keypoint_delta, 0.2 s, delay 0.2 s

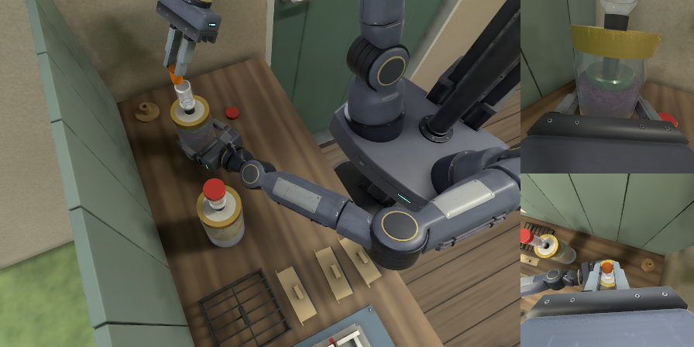R -157 455 455, -38 83 -40, -73 -1 69, 21. L -160 694 459, -74 19 64, 65 0 76, 91. Base. Camera 764, 1 90 44, 100 -1 0

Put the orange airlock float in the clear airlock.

R506500500491501507501502504 L500500500494500493507499508 B500500500
